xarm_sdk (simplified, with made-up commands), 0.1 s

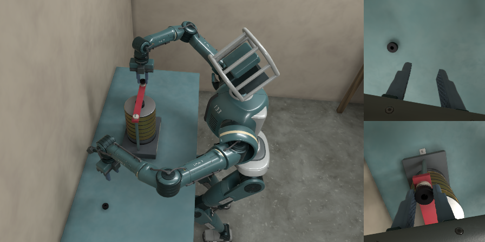R 477 -189 316, 0 0 -100, -100 -2 0, 27. L 553 256 152, 0 0 -100, -50 -86 0, 41. Base. Camera 265 1007 1353, 0 -67 -74, -100 -6 5
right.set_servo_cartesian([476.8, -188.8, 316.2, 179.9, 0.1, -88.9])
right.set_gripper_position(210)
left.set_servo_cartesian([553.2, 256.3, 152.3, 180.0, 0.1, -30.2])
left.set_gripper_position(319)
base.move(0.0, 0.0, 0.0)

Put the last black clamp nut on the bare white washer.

right.set_servo_cartesian([477.2, -188.7, 316.5, 179.9, 0.0, -88.9])
right.set_gripper_position(0)
left.set_servo_cartesian([565.9, 290.7, 114.2, 180.1, 0.0, -30.2])
base.move(0.1, 0.1, 0.0)
